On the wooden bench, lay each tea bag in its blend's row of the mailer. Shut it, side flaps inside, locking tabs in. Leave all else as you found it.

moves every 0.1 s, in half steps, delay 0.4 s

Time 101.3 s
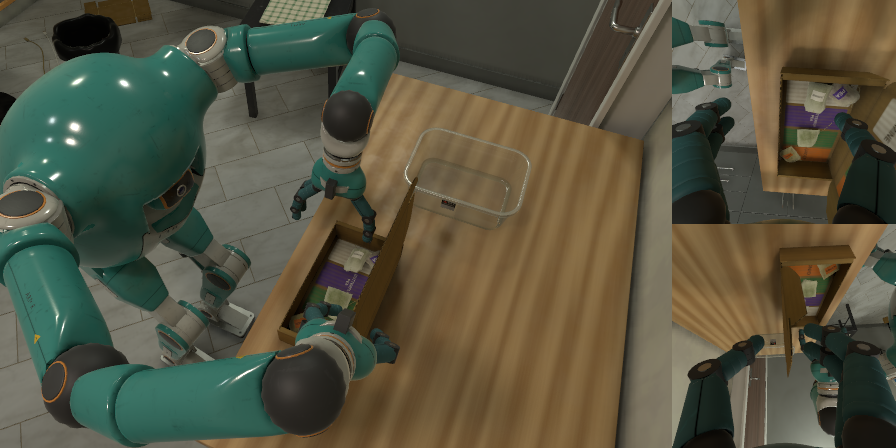C555 R506655315525576559408500538043t500469645i512529647m488530646e428649293 L498686377491599492592505460115t500567645i512435647m488435647e515644453

R488500472 L512518497510500496500
R481502462 L512518497511500495500
R475512459501498502500 L511516495511502495500
R471526464500496500500 L512516497509502495500
R466548483500494500500 L512518497509500495500
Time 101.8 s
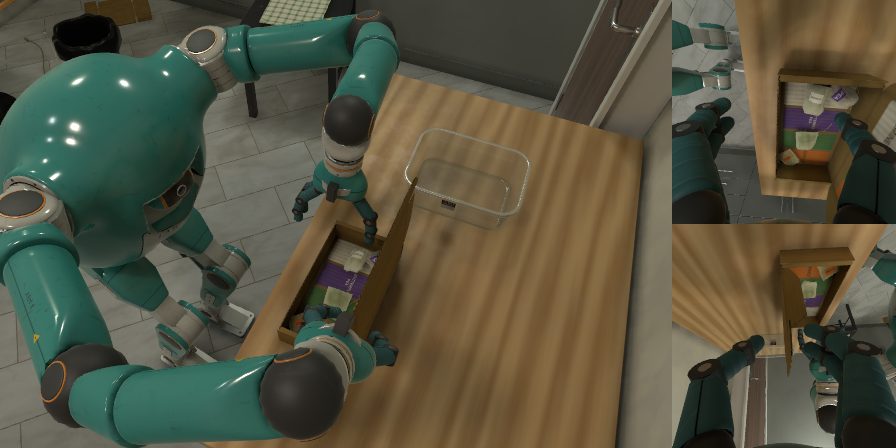C555 R505655314525576559408500539043t500469645i512529647m488530646e427649293 L499687376492600495592505460115t500567645i512435647m488435647e515645451

R462566502500492500500 L511518498510500496500
R461578512501490502500 L511516498510500496500
R461580517501488502500 L511514498509500495500
R462578519500488500500 L510514496507500496500
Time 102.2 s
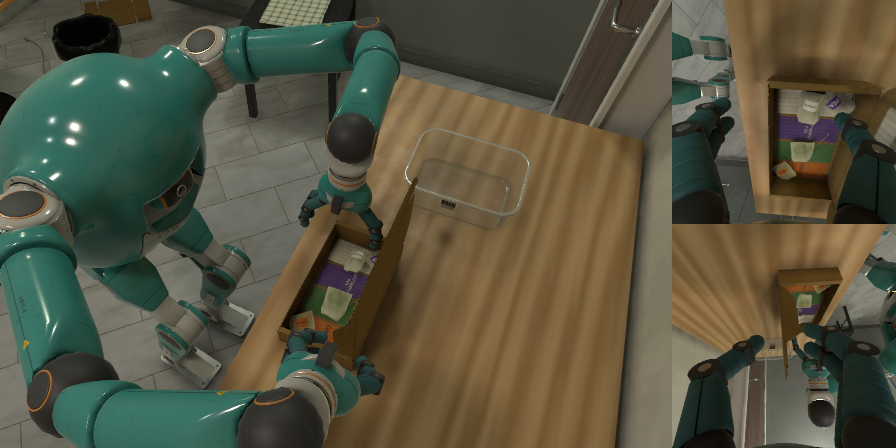C555 R500658306524576560407500537043t500469645i512529647m488530646e423650290 L502691376495600503591505460115t500567645i512435647m488435647e514645447

R467572518500490500500 L506516499506500499500
R477564519501492502500 L504516500
R489556523 L504516500503500498500
R502550529500498500500 L503516498
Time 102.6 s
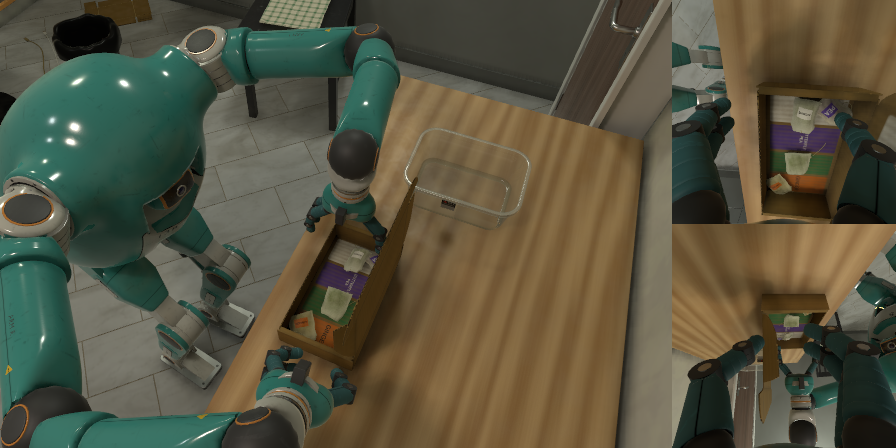C555 R492674308520577561405500531043t500469645i512529647m488530646e413661283 L504695376498600510592505460115t500567645i512435647m488435647e514646444

R508546533 L500516500
R511538529 L500514500
R509528523 L500514500
R506518517 L500514500
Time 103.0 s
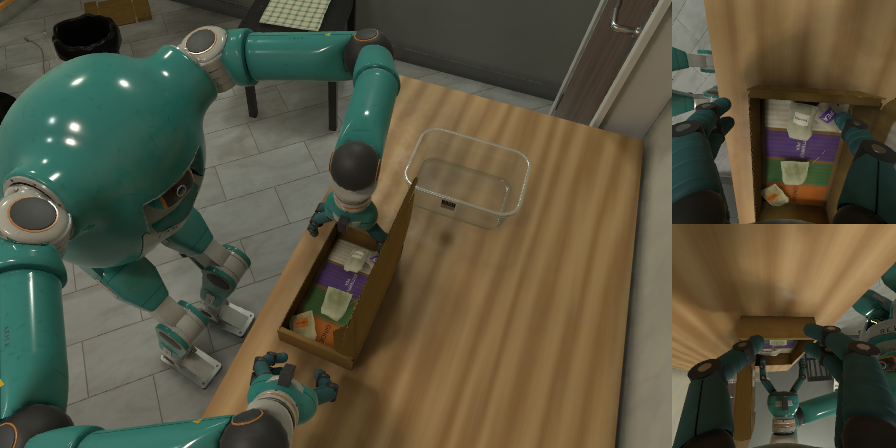C555 R487688312516577562403500526043t500469645i512529647m488530646e407668280 L505698375500599513592506461115t500567645i512435647m488435647e513648442

R504512510 L500514500
R502506503
hold
Lt500499501
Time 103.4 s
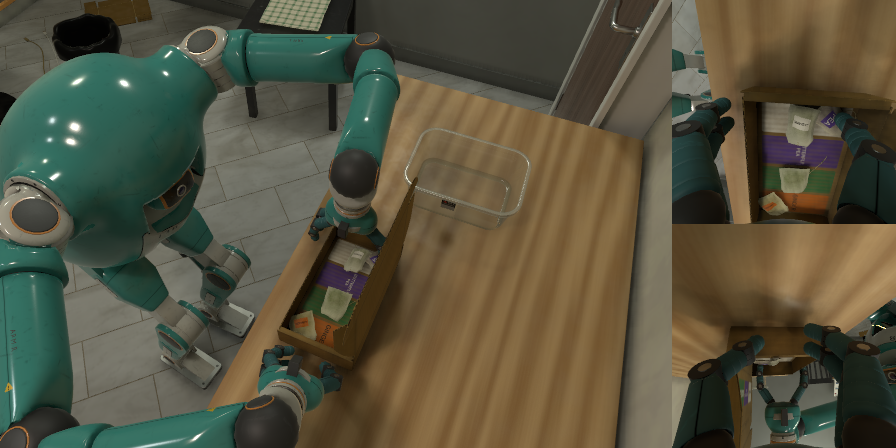C555 R489697318516577562403500525043t500469645i512529647m488530646e407673281 L505701375500599514592506461115t500567645i512435647m488435647e514649441

hold
hold
R502500503
R505500509
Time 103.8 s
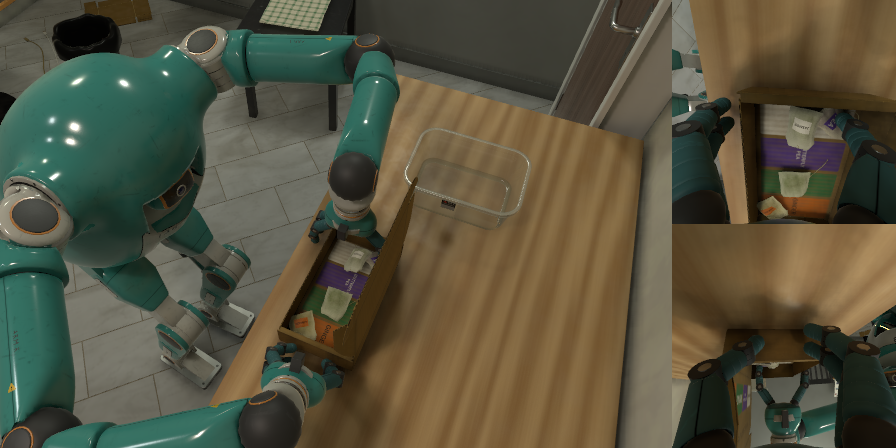C555 R489698319516577562403500525043t500469645i512529647m488530646e407673281 L505703375501599513592505461115t500567645i512435647m488435647e514650442

R508500516
R509500523
R513500529 Lt500498500
R515502536t500498501
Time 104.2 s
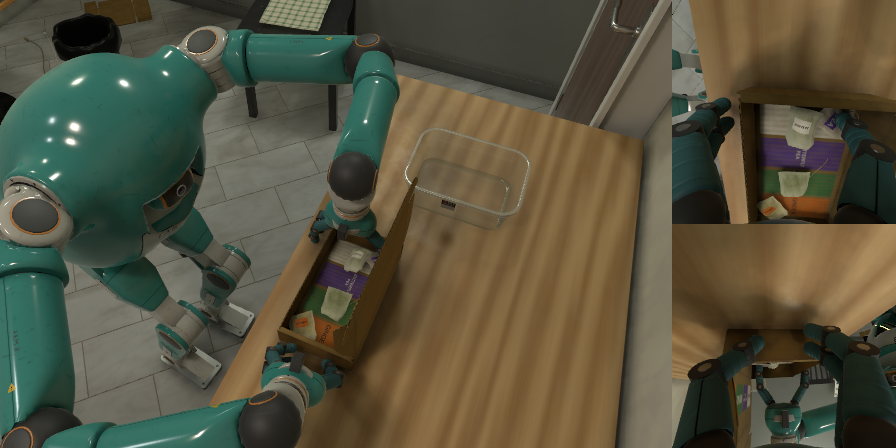C555 R489698320516577562403500525043t500469645i512529647m488530646e408673281 L505703375501599513592504461115t500567646i512435647m488435647e514650442

R516502537502498499500
R515500536
R515500533t500498501 Lt500499501
R513500529
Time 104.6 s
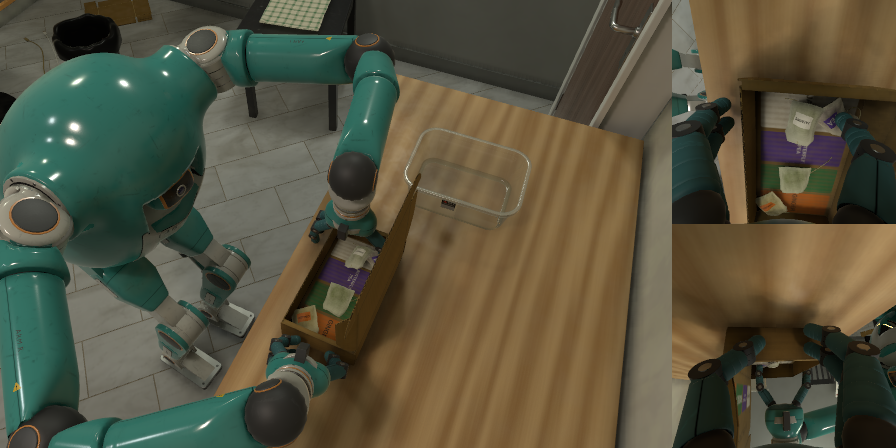C555 R491698324516577562403500526042t500470645i512529647m488530646e410674282 L505703375501599513592504461115t500567645i512435647m488435647e514650442

R509500523
R507500515t500498500
hold
R503500505
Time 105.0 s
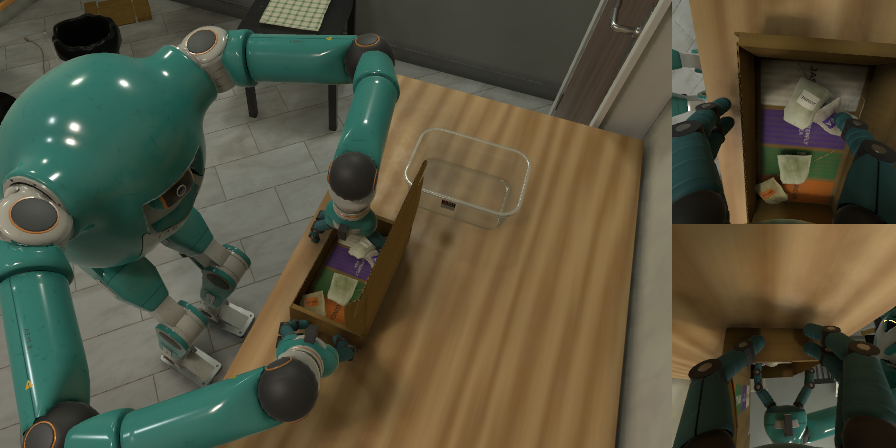C555 R494698331516577562403500525043t500470645i512529647m488530646e413675284 L506703375501599513592504461114t500566645i512435647m488435647e514650442

hold
Rt500497501
R501500502
R495498491 L498490501
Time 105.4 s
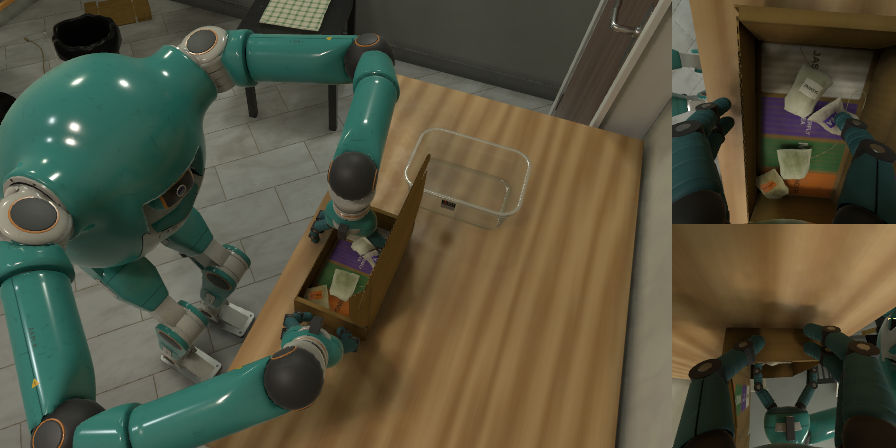C555 R495698333516577562403500525043t500470645i512529647m488530646e415675284 L506703375501599513592504461115t500567646i512435647m488435647e514650442

R492496479 L497474499
R495492473500500500500 L496464498e492468495
R500490474500502500500t500501499 L491464494499500503500t500501500e490460495
R511484479t500502499 L480472486496500505500e491472494
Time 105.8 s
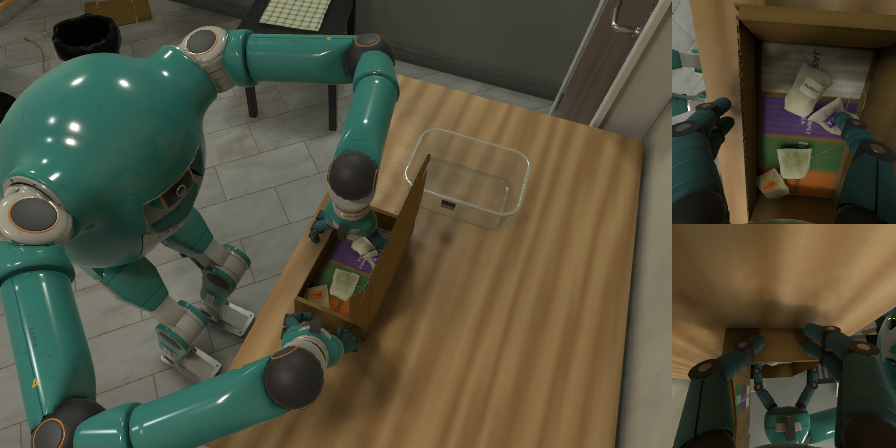C555 R495698334516576562403500525044t500469646i512529647m488530646e415675284 L505703375501599513592504461115t500567646i512435647m488435647e514650442

R523478484500504500500 L469482479495500508500
R534472486500506500500 L457488472496500509500
R537472487498506501500 L449494466495500510500
R535472488500506500500 L446494462493500511500
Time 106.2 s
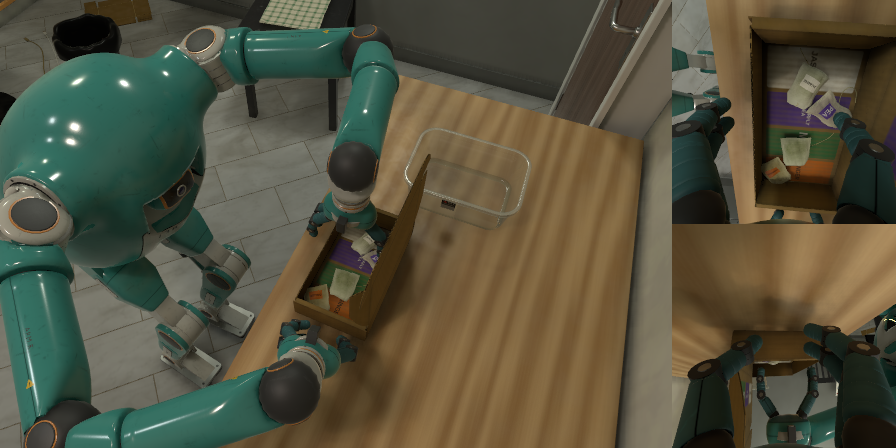C555 R495697329516576562403500525046t500467646i512529647m488530646e413674284 L504696375500599513592506461114t500566646i512435647m488435647e512644441

R534476494499506498500 L446494465493502511500
R531482505 L446494465493502511500
R527488517500502500500 L448496464495500510500
R521494527500502500500 L452500471494500509500
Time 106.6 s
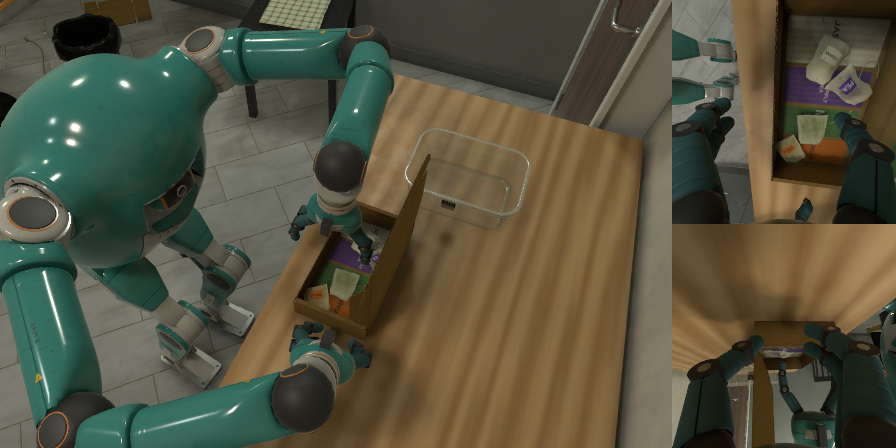C555 R501691325518576562404500529044t500469645i512529647m488530646e419671286 L495693369493599510591510461115t500567646i512435647m488435647e511643437

R518498533 L458506477494500506500
R516500537 L466518486498500504500
R513502532 L474526492499500503500
R508508521 L485528498
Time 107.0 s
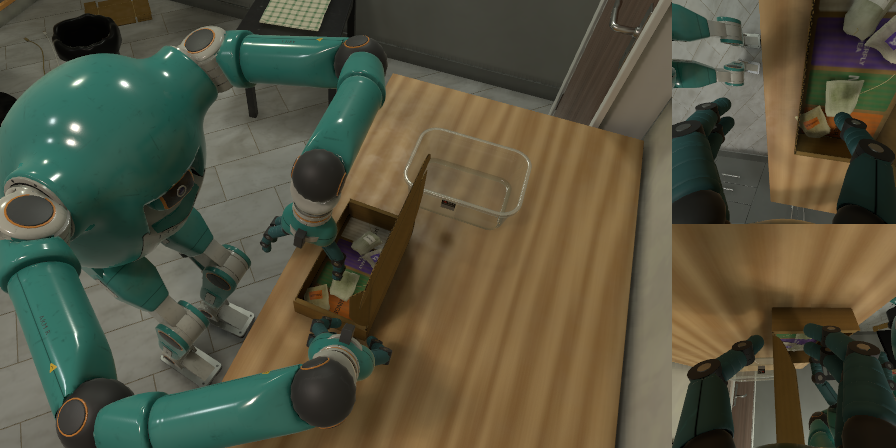C555 R507687326520576561405500531044t500469645i512529647m488530646e425668289 L483692361485599505590516459115t500567646i512435647m488435647e509644430

R505514511 L490526499
R500518504 L496526500
R498516501 L498524501
R499512498 L500516500t500500499
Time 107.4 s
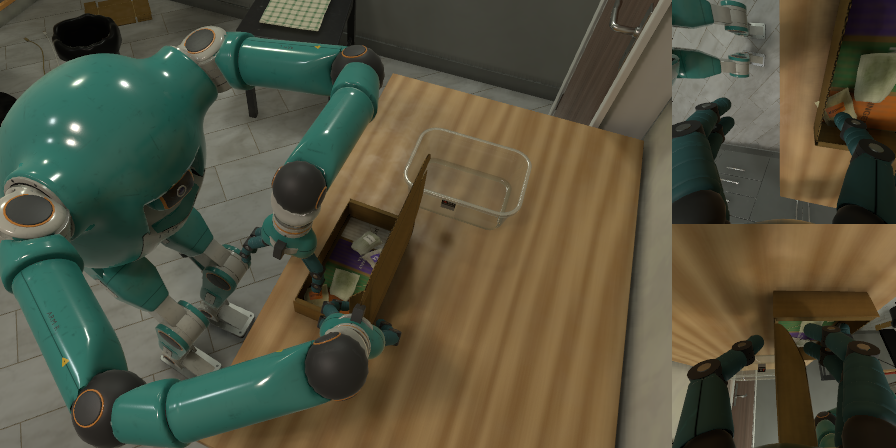C555 R511687333520576561405500532044t500469645i512529647m488530646e429668292 L475695357482598503589517459115t500567646i512435647m488435647e508646427

hold
Ri500502501
hold
Ri500503501
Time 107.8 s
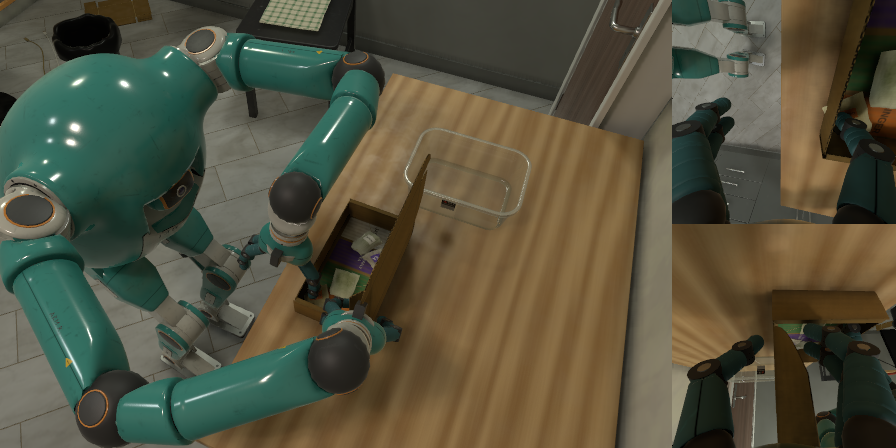C555 R511689335521576561405500532044t500469645i512529646m488530646e429670292 L474700357482598502590517459115t500567646i512435647m488435647e508648427

L506504499t500499501
L511504495
L512506493
Ri500503502 L514506492
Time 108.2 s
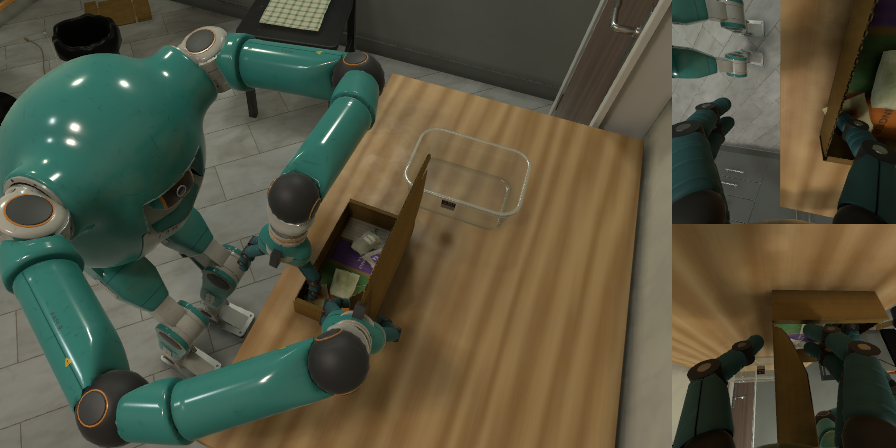C555 R511689335520576562405500532044t500469645i512529646m488530646e429670292 L474701357483599502590516459115t500567645i512435647m488435647e508649427

Ri500504502 L515506493t500502500
L515506493
L515506491t500505499
Ri500505502 L515506491t500506499
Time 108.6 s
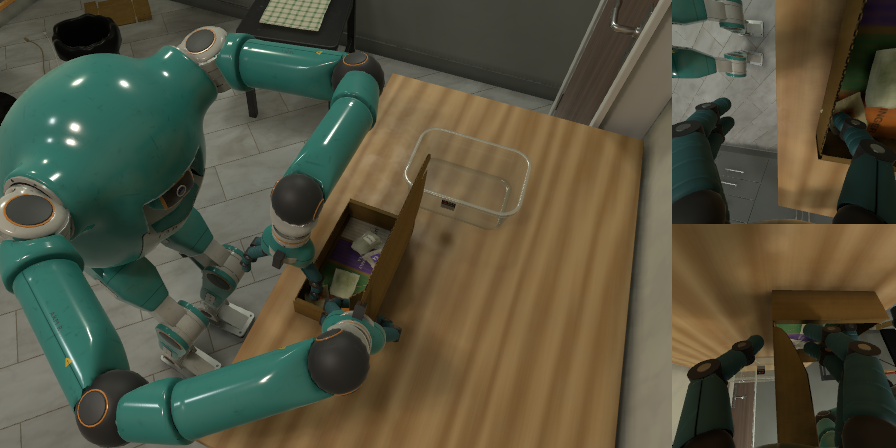C555 R511689335520576562405500532044t500469645i512529646m488530646e429670292 L475701356483598502590516459112t500564646i512435647m488435647e508649426

L515506493t500506499
L515508493t500507498
hold
Ri500506501 L506506499t500507498
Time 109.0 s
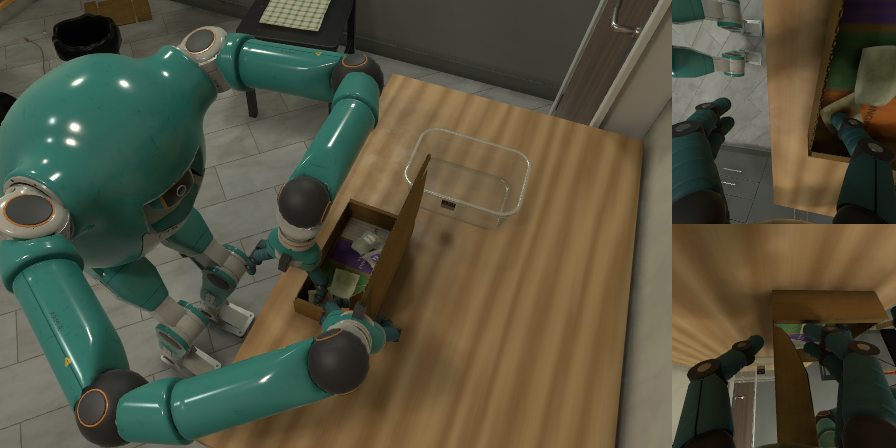C555 R511689335520576562405500532044t500469645i512529646m488530646e429670292 L478701355483598502590517459111t500563646i512435647m488435647e508649425

hold
hold
L504488500
Ri500506502 L507474503
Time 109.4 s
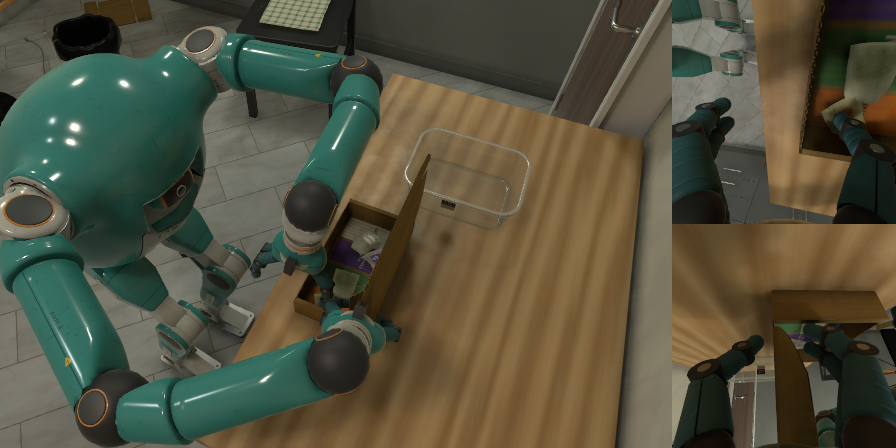C555 R511689335521576562405500532044t500469645i512529647m488530646e429670292 L480701354483598502590517459113t500565646i512435647m488435647e508649425

L516480514501500494500t500501500
Ri500506502 L523494526502500487500t500497501
L526506531501500486500t500496501
L524516528502500487500
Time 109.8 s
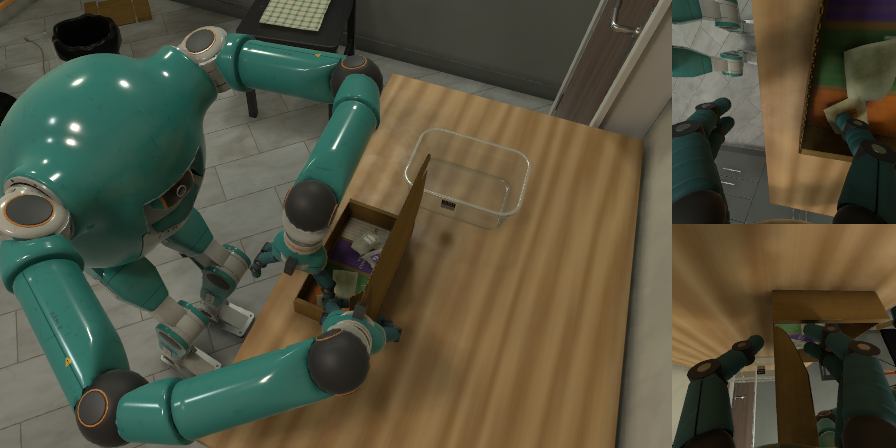C555 R511689335521576562405500532044t500469645i512529646m488530646e429670292 L480700354483598502590517459117t500569645i512435647m488435647e507649425

Ri500507501 L515526517500500493500
L506528506
L503520505
Ri500507502 L502508508
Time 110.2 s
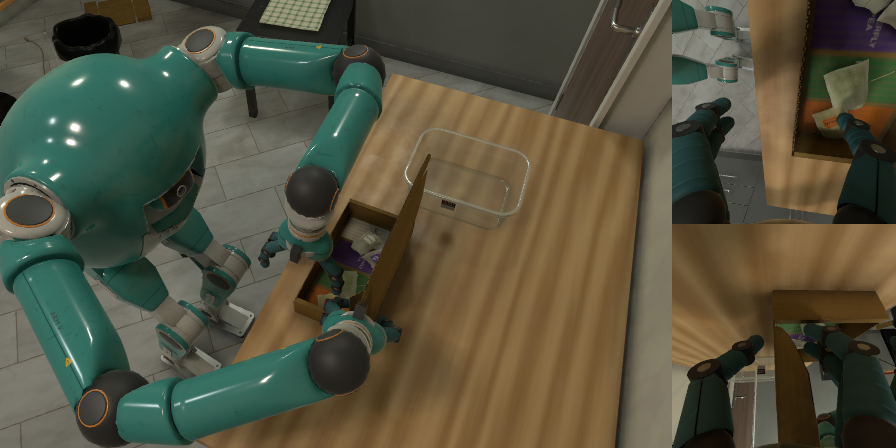C555 R511689335521576562405500532044t500469645i512529647m488530646e429670292 L485698358490599503591510459116t500568645i512435647m488435647e509646429

L505502511t500499500
L506502510
L504498507
L502492503
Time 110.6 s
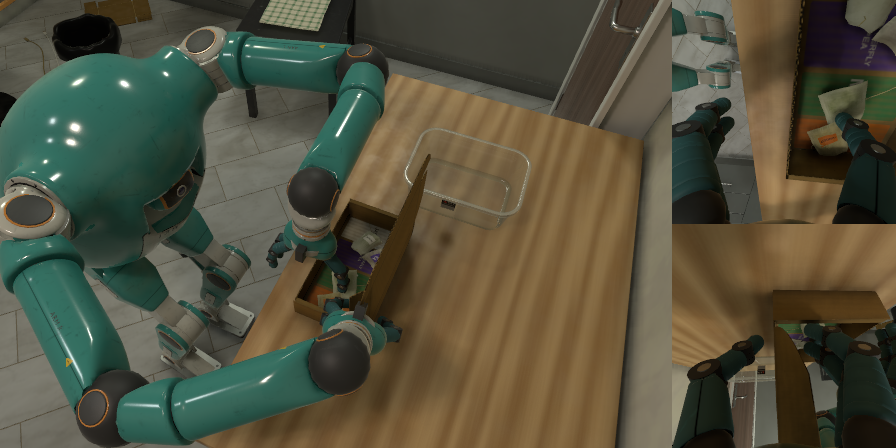C555 R511689335521576562405500532044t500469645i512530646m488530646e429670292 L487702361493600502591507459115t500567645i512435647m488435647e510648432

L502482503t500499501
L504472507
L511474522
L519482542e509486541
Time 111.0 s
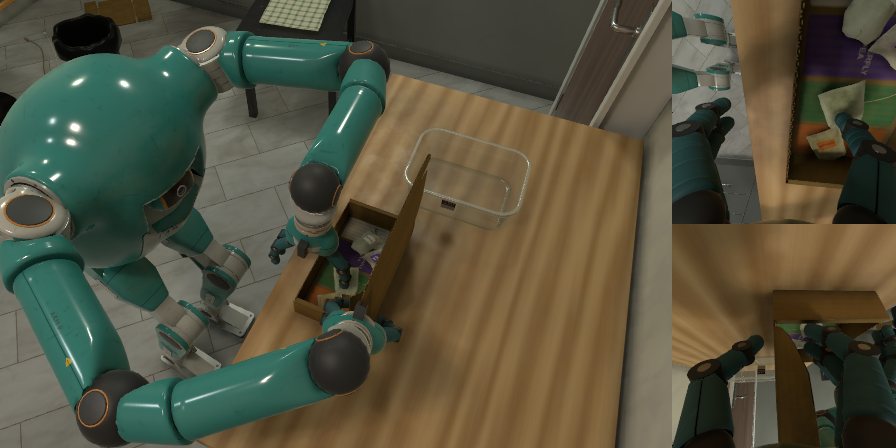C555 R511689335521576562405500532044t500469645i512530646m488530646e429670292 L488702363493600502591507459115t500567645i512435647m488435647e511648433

L526490562t500501499e514488564
Ri500508502 L528494569
L527498563
L522506552502500499500
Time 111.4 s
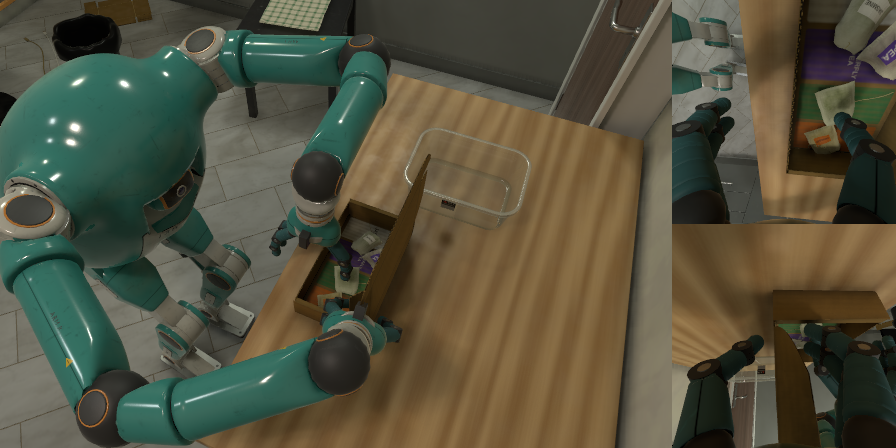C555 R511689335521576562405500532044t500469645i512530647m488530646e429670292 L489697365493600503591507459114t500566646i512435647m488435647e511645436

L514516531
L508526514
L502530503
L501528502
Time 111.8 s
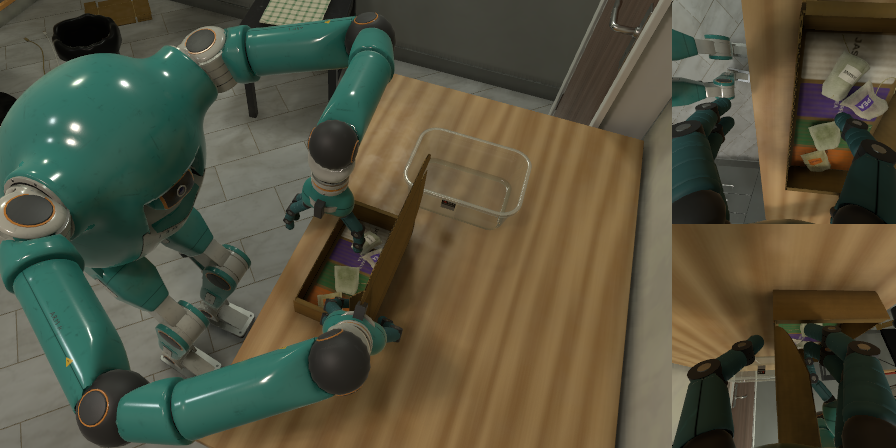C555 R512689335521576562405500532044t500469645i512530647m488530646e429670292 L494696379493600502591507459115t500567645i512435647m488435647e514644450

L504518507
L508508514
L510502517t500499501
L510500517
